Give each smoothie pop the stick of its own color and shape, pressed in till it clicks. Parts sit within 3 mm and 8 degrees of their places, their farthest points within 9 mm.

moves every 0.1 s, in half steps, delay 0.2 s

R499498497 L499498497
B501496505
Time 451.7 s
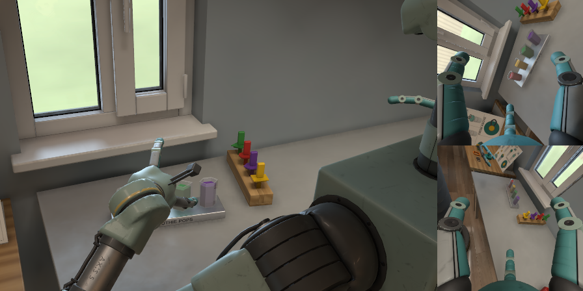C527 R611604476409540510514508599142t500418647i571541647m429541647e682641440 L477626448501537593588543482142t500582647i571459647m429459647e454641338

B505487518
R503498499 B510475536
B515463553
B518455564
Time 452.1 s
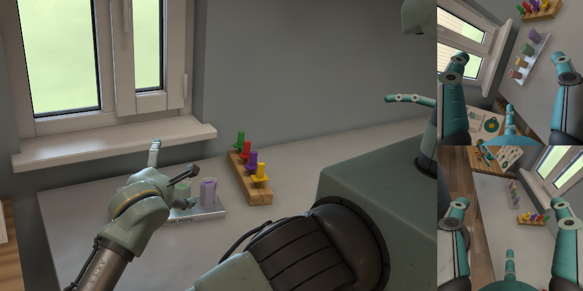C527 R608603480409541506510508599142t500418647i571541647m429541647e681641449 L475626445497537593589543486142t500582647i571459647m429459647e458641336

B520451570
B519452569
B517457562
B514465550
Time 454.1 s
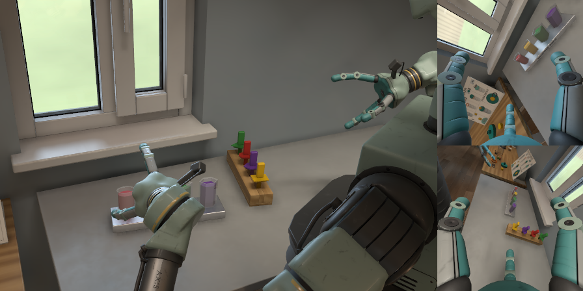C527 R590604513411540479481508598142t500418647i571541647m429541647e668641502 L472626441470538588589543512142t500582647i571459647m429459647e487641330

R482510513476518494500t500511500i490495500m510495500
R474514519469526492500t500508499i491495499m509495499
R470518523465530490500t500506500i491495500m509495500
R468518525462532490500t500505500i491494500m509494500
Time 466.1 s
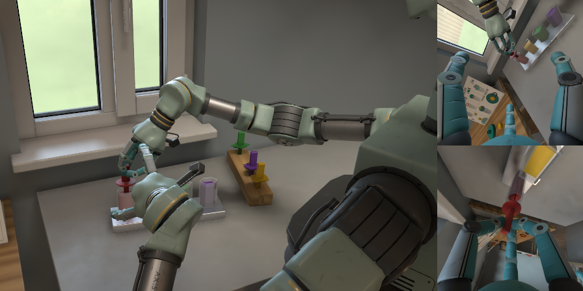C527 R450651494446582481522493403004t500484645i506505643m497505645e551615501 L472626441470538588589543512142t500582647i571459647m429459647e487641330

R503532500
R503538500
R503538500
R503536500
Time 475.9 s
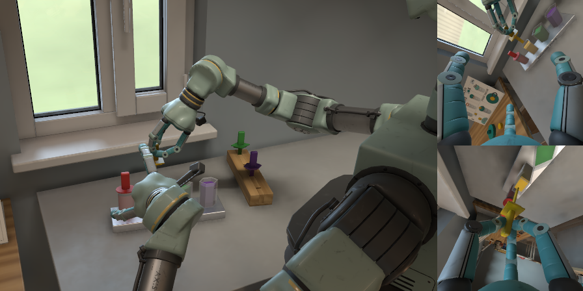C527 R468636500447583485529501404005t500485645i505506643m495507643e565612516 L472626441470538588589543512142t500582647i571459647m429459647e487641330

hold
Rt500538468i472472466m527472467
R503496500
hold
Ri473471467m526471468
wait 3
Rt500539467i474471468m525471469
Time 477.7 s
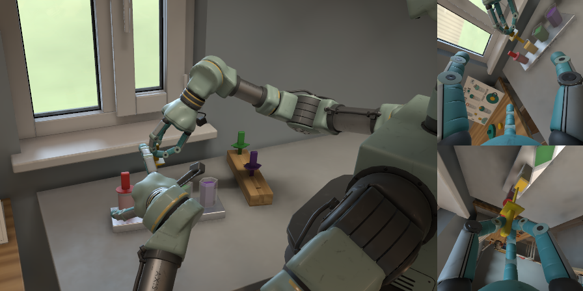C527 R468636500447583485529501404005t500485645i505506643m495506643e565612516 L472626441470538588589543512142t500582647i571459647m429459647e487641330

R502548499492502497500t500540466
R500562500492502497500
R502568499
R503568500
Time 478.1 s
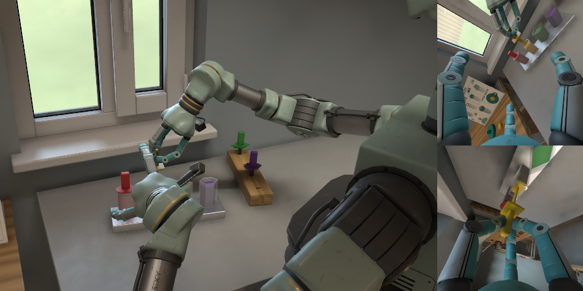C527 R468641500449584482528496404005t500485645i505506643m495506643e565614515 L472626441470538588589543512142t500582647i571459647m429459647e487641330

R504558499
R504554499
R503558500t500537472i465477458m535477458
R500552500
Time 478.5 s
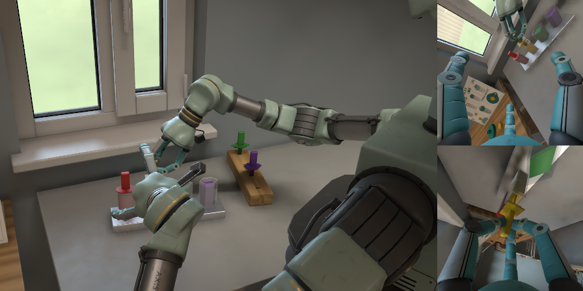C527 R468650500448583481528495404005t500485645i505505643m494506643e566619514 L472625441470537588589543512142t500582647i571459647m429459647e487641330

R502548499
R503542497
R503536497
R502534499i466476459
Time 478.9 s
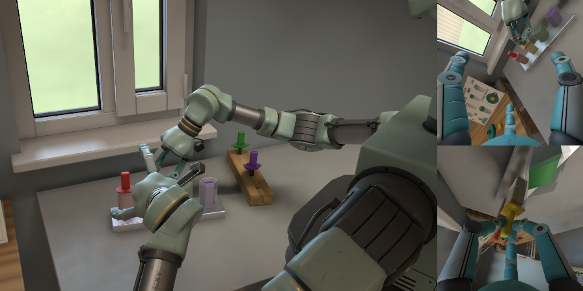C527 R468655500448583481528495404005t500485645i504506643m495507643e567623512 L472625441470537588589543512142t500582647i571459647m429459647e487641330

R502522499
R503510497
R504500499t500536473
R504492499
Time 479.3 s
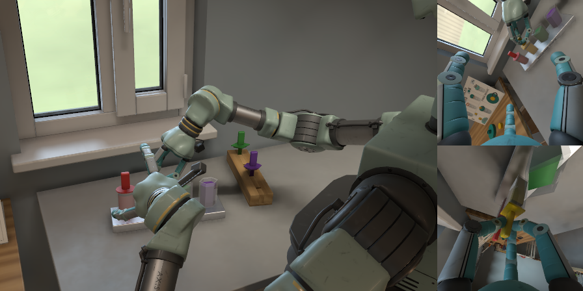C527 R468655500447583481528496404005t500486644i504507643m495507643e567623512 L473625441470537588589543512142t500582647i571459647m429459647e487641330

R506492498m535476458
R506492498
hold
hold
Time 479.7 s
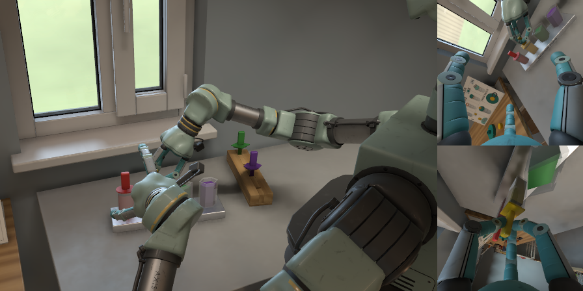C527 R468655500449584481528495404005t500485645i504506643m495507643e567622513 L472626441470538588589543512142t500582647i571459647m429459647e487641330

R504494499t500520489i479486483m521486483
Rt500501500i499500500m501500500
R504496499t500499500i501501500m499501500
Rt500498499i501501499m498501499
Rt500498499i502501499m498501499
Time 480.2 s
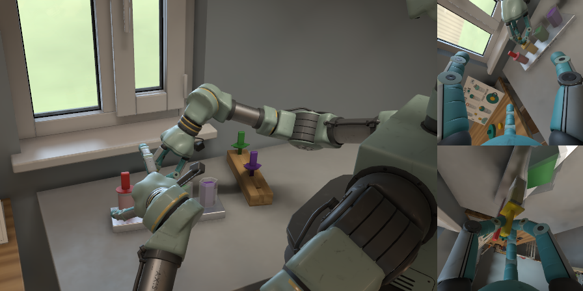C527 R468655500449584481528495404008t500483646i506507644m494508644e567622513 L472626441470537588589543512142t500582647i571459647m429459647e487641330

Rt500492500i510505501m490504501
Rt500489501i513505502m487505502
Rt500492501i512504502m488504502
Rt500499501i508502502m492502502
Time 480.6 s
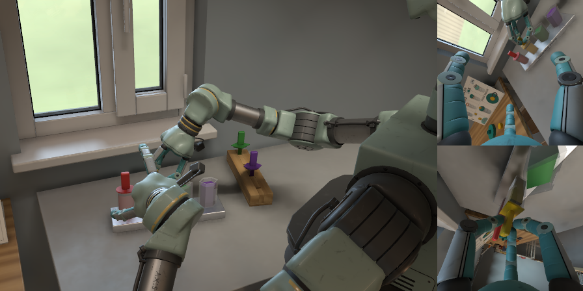C527 R468655500449584481528495404020t500477645i512510644m488510644e567622513 L472626441470538588589543512142t500582647i571459647m429459647e487641330

R503488500i505501501
R503472500
R503446500
R503422500m499500500
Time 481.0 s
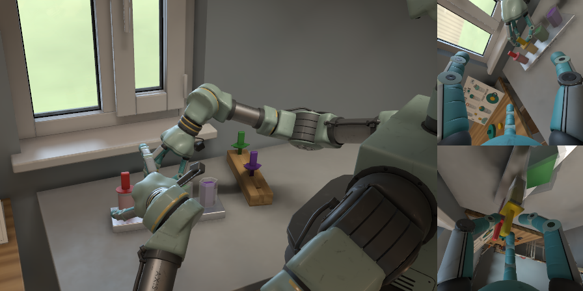C527 R468654500449584481528495404036t500473647i522513646m478513646e567622513 L472626441470538588589543512142t500582647i571459647m429459647e487641330

R511416509
R524430524e506466519
R543454550501502502500t500499500
R562476576
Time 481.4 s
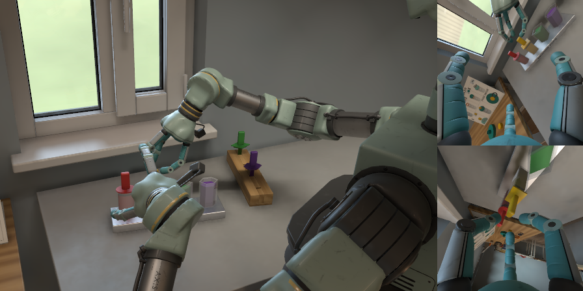C527 R469642501449584481528495404037t500474647i523513646m477513647e566614516 L472626441470537588589543512142t500582647i571459647m429459647e487641330

R577488595
R583496605500502503500
R586500606
R586504606501502504500
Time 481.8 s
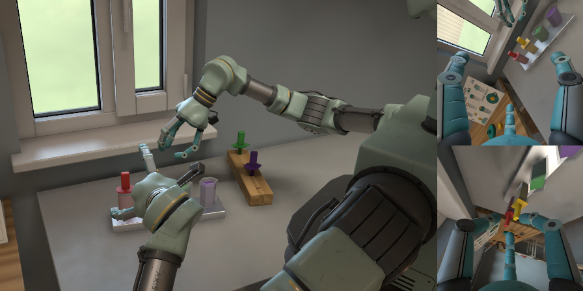C527 R479639515448583482527496404038t500473647i523513646m477513647e577614523 L472626441470538588589543512142t500582647i571459647m429459647e487641330

R586506606
R586510606503502503500
R585510609
R585510609503502503500
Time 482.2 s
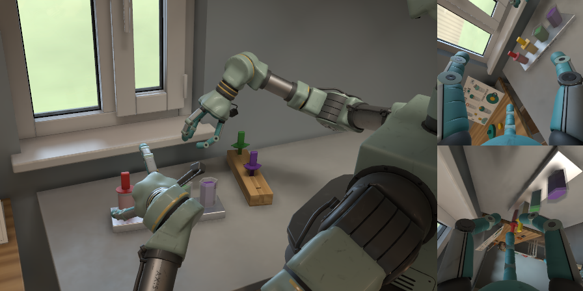C527 R491640530446583483526496403038t500473647i523513646m477513647e587614528 L472626441470538588589543512142t500582647i571459647m429459647e487641330

R587510607e558498516
R587510607503502503500
R587512607
R585512609503502503500
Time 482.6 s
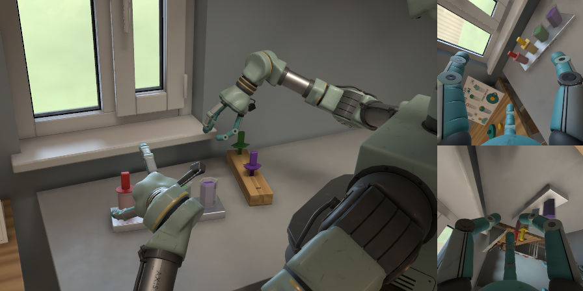C527 R507642551445582484525498403038t500473647i523513646m477513647e602613533 L472626441470538588589543512142t500582647i571459647m429459647e487641330

R586514606
R586514606501502504500
R577514595
R562516576
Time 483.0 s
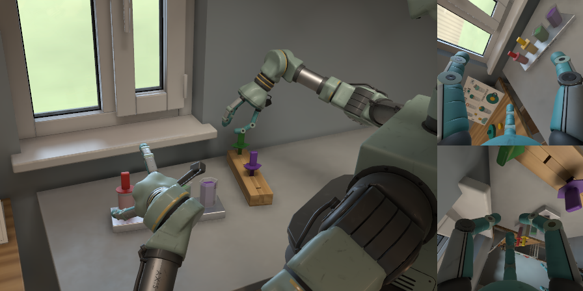C527 R521645569443581485524499403038t500473647i523513646m477513647e609611535 L472626441470538588589543512142t500582647i571459647m429459647e487641330

R542512551501502502500
R524510524
R509504508
hold
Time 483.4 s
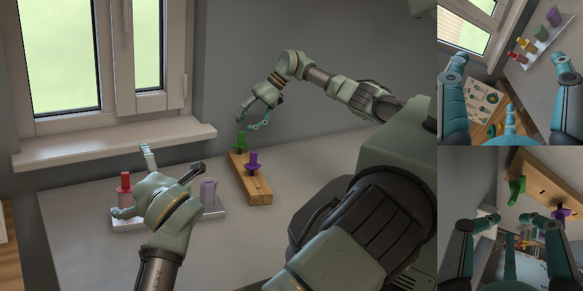C527 R529647579442580485524499403038t500473647i523513646m477513647e610608535 L472626441470538588589543512142t500582647i571459647m429459647e487641330

hold
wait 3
R499496493
hold
hold
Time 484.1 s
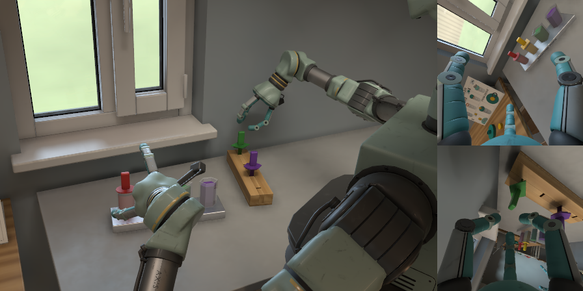C527 R530648580442580486523500403038t500473647i523513646m477513647e610608535 L472626441470538588589543512142t500582647i571459647m429459647e487641330

hold
R499512496
R499528496
R499550496
R502562496t500504500i497498500m504498500
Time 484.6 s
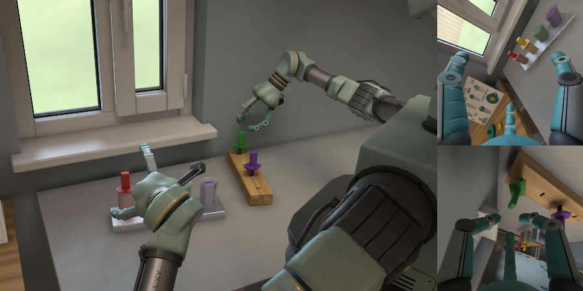C527 R529648580442580486523500403038t500473647i523513646m477513647e610609535 L472626441470538588589543512142t500582647i571459647m429459647e487641330

R502562496t500505500
R502550496t500505500i497498500m504498500
R500530497t500505500i497498500m504497500
R500512497t500505500i497498500m504497500
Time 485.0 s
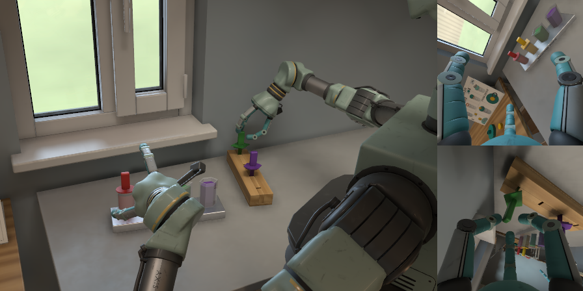C527 R529658579442580486523500403032t500476647i521512646m479512647e609613534 L472626441470538588589543512142t500582647i571459647m429459647e487641330

Rt500505500i497498500m504497500
Rt500505500i496498500m505498500
R502496496502498499500t500503500m505498500
Rt500500499i496498501m500500499
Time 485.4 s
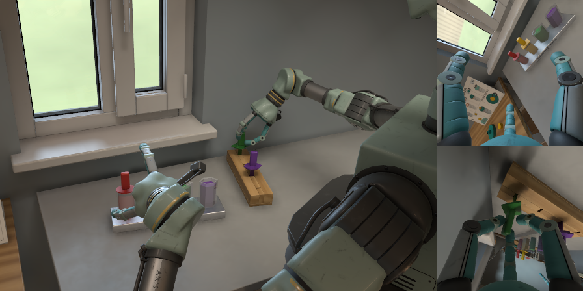C527 R529662579442580486523500403022t500482647i518510646m484509647e609615533 L472626441470538588589543512142t500582647i571459647m429459647e487641330

Rt500499499i496498500m499500499
R502496496500500500500i496498500
R502486496i495497500
R502470496i499499499m501499499
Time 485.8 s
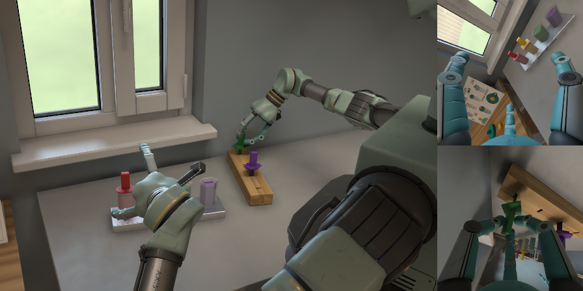C527 R529662579443581486524500403018t500482647i514508647m485509647e608615533 L472626441470538588589543512142t500582647i571459647m429459647e487641330

R502446499t500517492i481489487m520489488
R502422499t500531481i467480469m535480471
R494414487t500538471i462476456m539476458
R485422468t500537471i466476460m531477465
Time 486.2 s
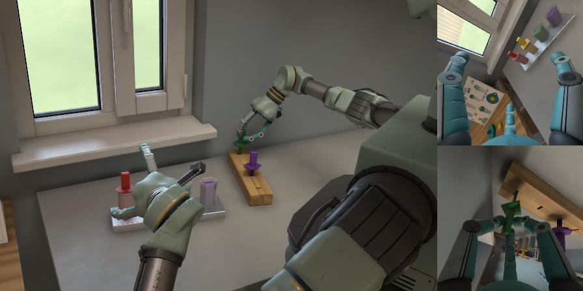C527 R529659579443581486524500403012t500483646i509506645m488508645e609613534 L472626441470538588589543512142t500582647i571459647m429459647e487641330

R470438441t500536472i464476458m533477462e506498500
R455452417500498500500e497512497
R445462399
R437468390500496500500
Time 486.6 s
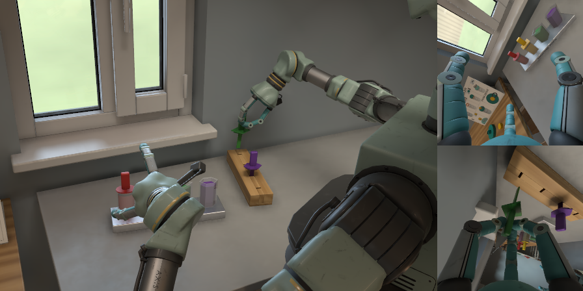C527 R526645574443581486524500403005t500485645i505506643m495507642e612610535 L472625441470538588589543512142t500582647i571459647m429459647e487641330

R436474386
R435476384498496501500
R436478383
R435478382498496501500
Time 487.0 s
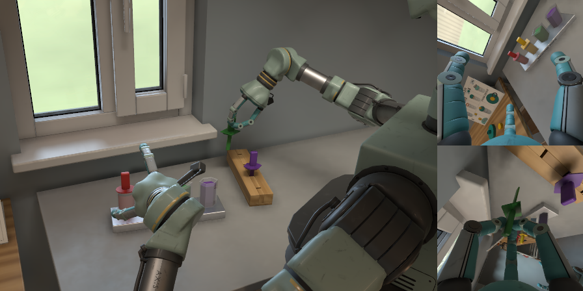C527 R516641557443581485525500403005t500485645i505506643m495507642e609613534 L472626441470538588589543512142t500582647i571459647m429459647e487641330

R435480382
R434480380500496500500
R435482382
R435482382500496500500e424512476
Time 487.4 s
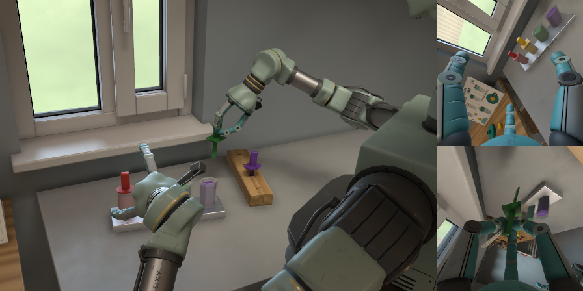C527 R506638540443581484527500404005t500485645i505506643m495507642e604614533 L472626441470538588589543512142t500582647i571459647m429459647e487641330

R435484385
R436486386
R445490399498498501500
R456496422
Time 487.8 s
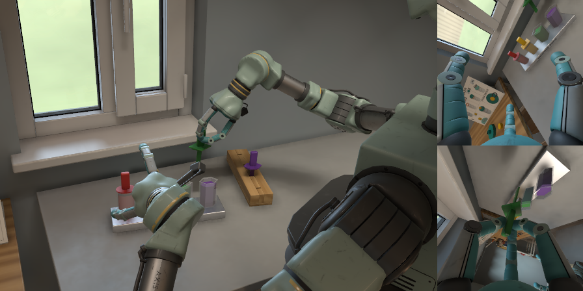C527 R495635521443581483528500404005t500485645i505506643m495507642e593616529 L472626441470538588589543512142t500582647i571459647m429459647e487641330

R473502450
hold
R498502491
hold
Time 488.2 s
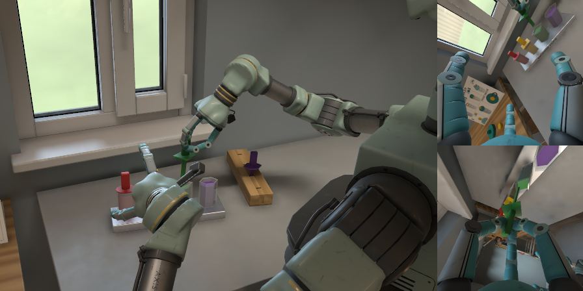C527 R486635506443580482529500404005t500485645i505506643m495507642e583617525 L472626441470538588589543512142t500582647i571459647m429459647e487641330

hold
hold
hold
hold
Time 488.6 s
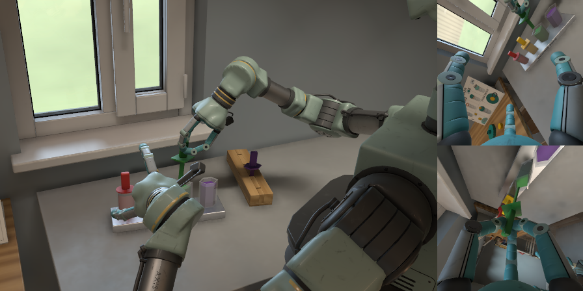C527 R486635505443580482529499404005t500485645i505506643m495507642e583618525 L472626441470538588589543512142t500582647i571459647m429459647e487641330

hold
hold
R504498502
R505498503
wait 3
R500508497500502494500
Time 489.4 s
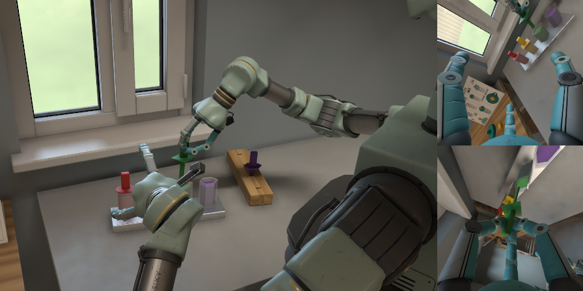C527 R486636506443580482529499404005t500485645i505506643m495507642e583618525 L472626441470538588589543512142t500582647i571459647m429459647e487641330

R497524497498504491500
R496544495498506489500
R497560497497506490500
R499568496
R502570499499502496500
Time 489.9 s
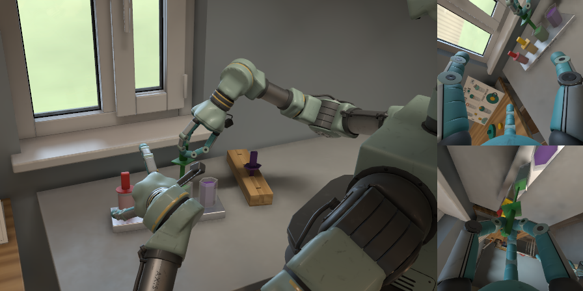C527 R486639506446582482528498404005t500485645i505506643m495507642e582618524 L472626441470538588589543512142t500582647i571459647m429459647e487641330

R502560499
R502548499
R502538499
R502534499
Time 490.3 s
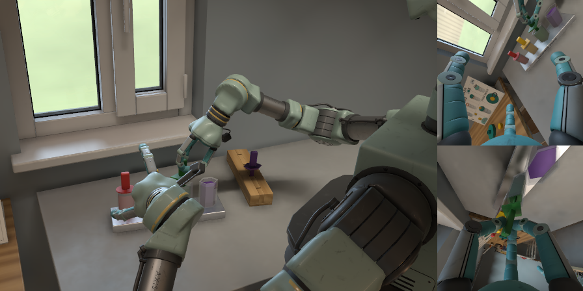C527 R485651505449584483526496404005t500485645i505506643m495507642e582623522 L472626441470538588589543512142t500582647i571459647m429459647e487641330

R502532499
R502536499t500535473i465476458
R502536499
R502534499
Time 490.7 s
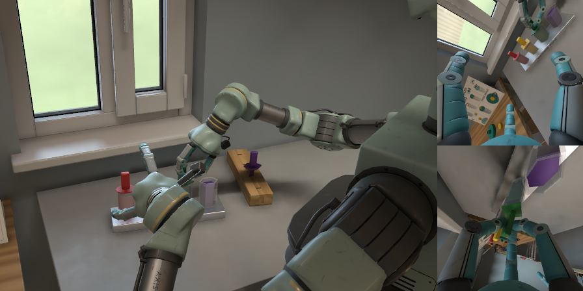C527 R485655505447583483526497404005t500486644i504507643m495507642e583626521 L473625441470537588589543512142t500582647i571459647m429459647e487641330

R503520500
R504508499t500534474
R504498499
R504490499
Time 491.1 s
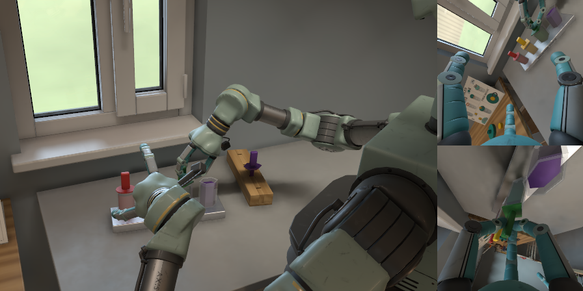C527 R485655505447583483526497404005t500486644i504507643m495508642e583626521 L472625441470537588589543512142t500582647i571459647m429459647e487641330

hold
hold
hold
Rt500527482i471480471m527481474
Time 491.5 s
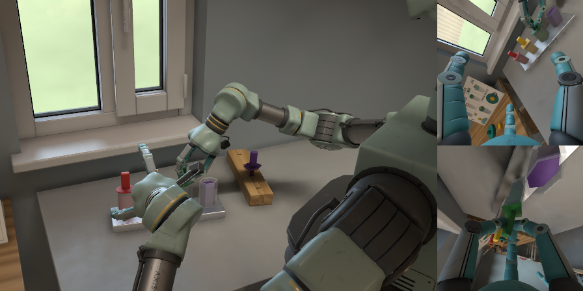C527 R485655505449584483526496404005t500486644i505507643m496508642e583626521 L472626441470538588589543512142t500582647i571459647m429459647e487641330

R504494499t500510495i488492492m510492493
Rt500499500i500501500m499500500
Rt500498500i501501500m499501500
Rt500498499i502501499m498501499
Rt500498499i503501499m498501499
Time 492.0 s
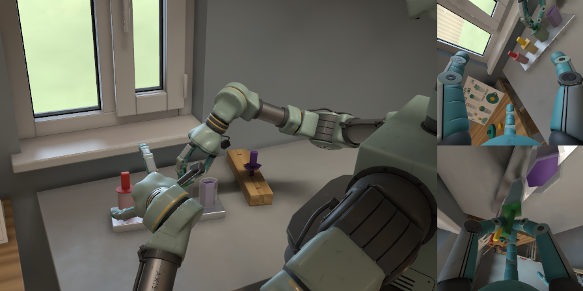C527 R485655505449584483526496403008t500484645i506508644m495508643e583625521 L472626441470538588589543512142t500582647i571459647m429459647e487641330

Rt500490501i512505501m489504502
Ri514505503m486504504
Rt500494502m488503504
Rt500499501i507502501m493502502
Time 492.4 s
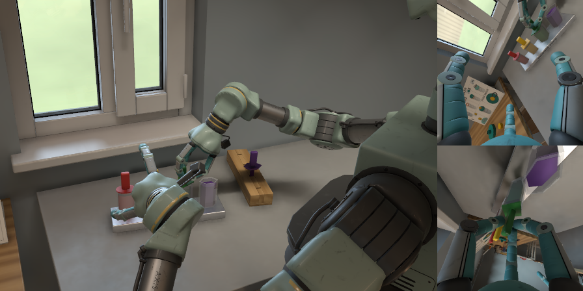C527 R485654505449584483526496403017t500479645i511510644m490510643e583625521 L472626441470538588589543512142t500582647i571459647m429459647e487641330

R503488500m496501501
R503472500i502500500
R503446500
R503422497
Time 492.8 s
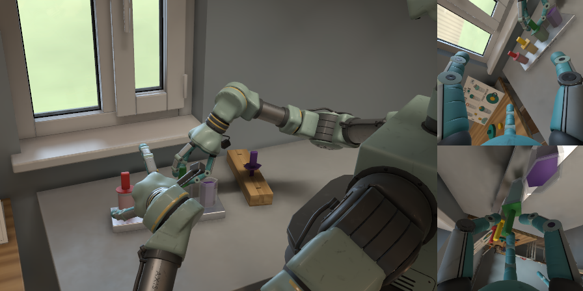C527 R485654505449584483526496403037t500473646i523514646m478514646e583625522 L472626441470538588589543512142t500582647i571459647m429459647e487641330

R512416505
R528430518e510468518
R554456538501502502500
R578478557
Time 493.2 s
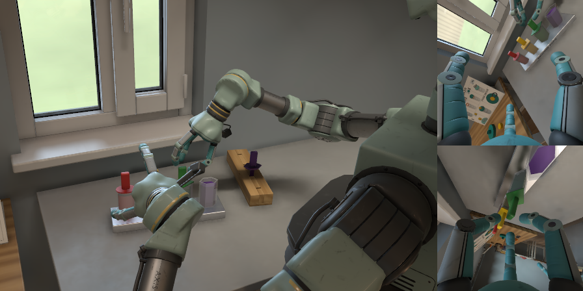C527 R485644505449584483526496403037t500473647i523514646m477514646e581619523 L472626441470538588589543512142t500582647i571459647m429459647e487641330

R597496572
R606504580503500500500
R607510582503500500500
R609514580
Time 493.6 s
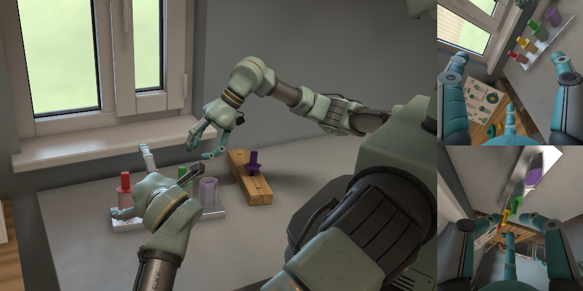C527 R498639515448584484525497403037t500473646i523514646m477514647e596617530 L472626441470537588589543512142t500582647i571459647m429459647e487641330

R609518580503502500500
R609520580
R609520580503502500500
R608522579
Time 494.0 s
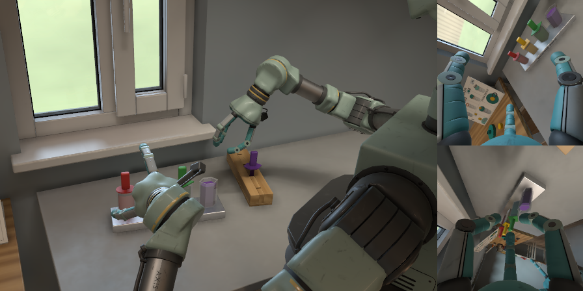C527 R514641527448584485525498403037t500473646i523514646m477514647e610617533 L472626441470538588589543512142t500582647i571459647m429459647e487641330

R595522571503500500500
R577522555
R550518536
R527512519
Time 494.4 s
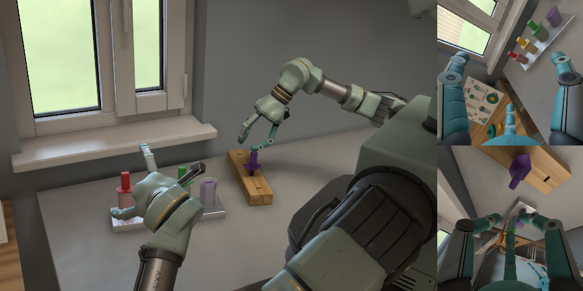C527 R531645540447584486524499403037t500473646i523514646m477514647e628616533 L472626441470538588589543512142t500582647i571459647m429459647e487641330

R510506505
R503502500
hold
hold
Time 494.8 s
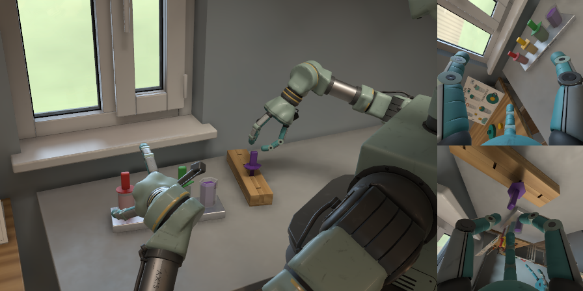C527 R537648545447584487524500403037t500473646i523514646m477514647e634615533 L472626441470538588589543512142t500582647i571459647m429459647e487641330

hold
hold
hold
R500496497
R499496496
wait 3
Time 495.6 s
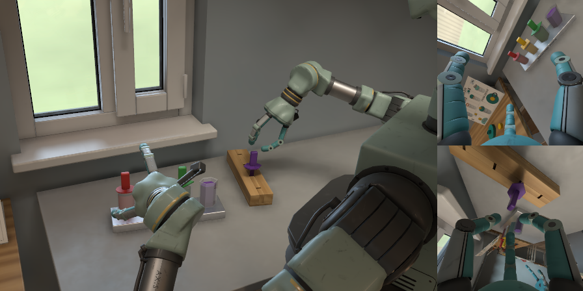C527 R537648545447584487524500403037t500473646i523514646m477514647e634615533 L472626441470538588589543512142t500582647i571459647m429459647e487641330

R503510497
R503528497501502502500
R503550497
R502562499t500504500i497498500m503498500
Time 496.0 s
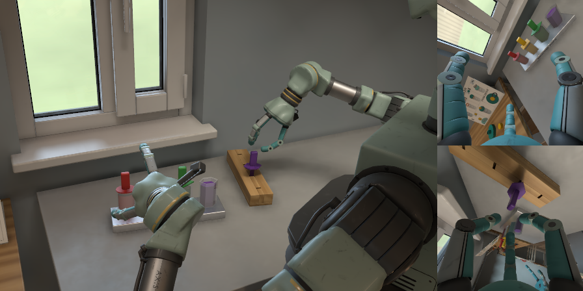C527 R537650545447584487524500403037t500473646i523514646m477514647e634616532 L472626441470538588589543512142t500582647i571459647m429459647e487641330

R502560499t500505500m504497500
R502550499500500500500t500505500i496498500m504497500
R503530497t500505500i496498500m504497500e495522491
Rt500505500i496498500m504498500
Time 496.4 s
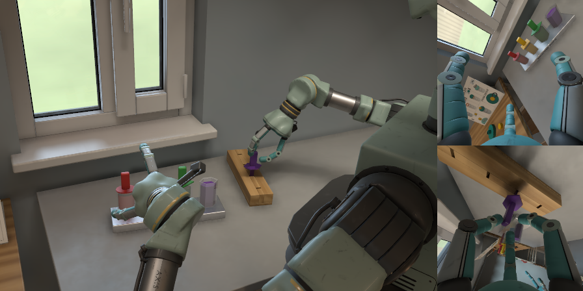C527 R537659545447584488523500403031t500477647i521512646m480512647e635620531 L472626441470538588589543512142t500582647i571459647m429459647e487641330

R502502499t500505500i496498500m504498500
Rt500505500i496498500m504498500
Rt500499500i496498500m504497500
Rt500499500i496497500m500499500
